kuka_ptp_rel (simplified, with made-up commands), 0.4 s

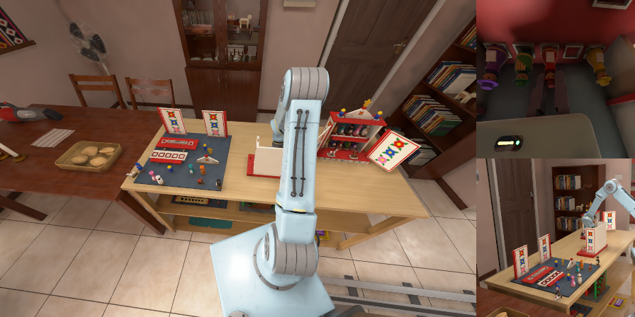R joints 23 40 -3 109 -21 58 150, 439 -203 82, -33 5 -94, -14 -99 0, 13. Torso joints 526. Base. Head -19 49. Camera 14 159 710, 62 -21 -76, -32 -95 0

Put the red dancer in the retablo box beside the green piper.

PTP_REL {A1 -0.03, A2 -0.05, A3 -0.04, A4 -0.07, A5 -0.06, A6 0.16, A7 -0.06}
GRIP(27.8)
